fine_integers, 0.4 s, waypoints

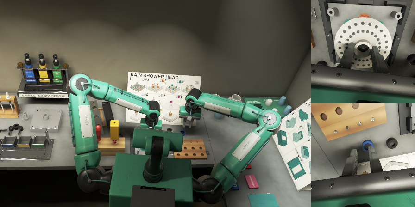R 502 -181 116, 0 0 -100, 0 100 0, 22. L 422 19 76, -1 0 -100, 0 100 0, 34. Base. Camera -611 53 1306, 73 -3 -69, 5 -99 9
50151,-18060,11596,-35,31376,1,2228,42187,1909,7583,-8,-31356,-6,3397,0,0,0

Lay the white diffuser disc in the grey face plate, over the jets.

50144,-18061,11598,-37,31375,-27,2228,42178,1985,5648,-12,-31361,-4,2424,-1,1,2
